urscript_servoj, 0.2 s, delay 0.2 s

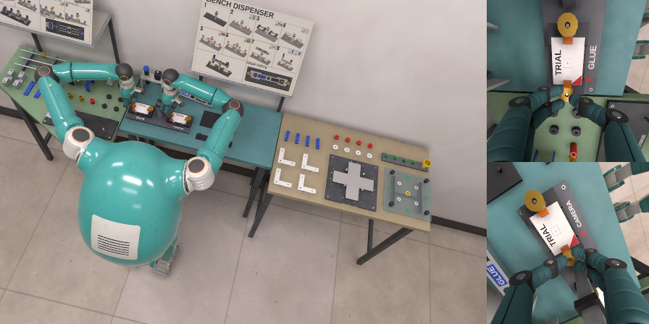R joints 114 40 -71 97 -85 93 107, 468 1 865, -5 1 -100, -90 43 5, 7, tips 0 -9 142, 12 13 145, -12 17 146. L joints 106 74 -69 120 -88 89 -111, 463 190 865, 7 2 -100, -100 3 -7, 6, tips 0 10 141, 12 -14 146, -12 -12 145. Torso joints 371. Base. Camera -600 -367 2462, 49 -1 -87, 21 -97 13
servoj([1.9831, 0.7045, -1.2332, 1.6918, -1.4857, 1.6195, 1.8717]) # right
rq_move(241) # right
set_thumb([0.000, -0.009, 0.142]) # right
set_index([0.012, 0.013, 0.145]) # right
set_middle([-0.012, 0.017, 0.146]) # right
servoj([1.8440, 1.2829, -1.2013, 2.0921, -1.5390, 1.5457, -1.9351]) # left
rq_move(243) # left
set_thumb([0.000, 0.010, 0.141]) # left
set_index([0.012, -0.014, 0.146]) # left
set_middle([-0.012, -0.012, 0.145]) # left
set_torso([0.371])
set_base([0.000, 0.000, 0.0000])

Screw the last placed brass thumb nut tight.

servoj([1.9796, 0.6730, -1.2294, 1.6613, -1.5001, 1.6527, 1.2331]) # right
rq_move(199) # right
set_thumb([0.000, -0.022, 0.145]) # right
set_index([0.012, 0.019, 0.146]) # right
set_middle([-0.012, 0.020, 0.146]) # right
servoj([1.8394, 1.2749, -1.2041, 2.0928, -1.5442, 1.5353, -1.9417]) # left
rq_move(255) # left
set_thumb([0.000, -0.008, 0.131]) # left
set_index([0.012, 0.005, 0.137]) # left
set_middle([-0.012, 0.006, 0.136]) # left
set_base([0.000, 0.000, -0.0001])
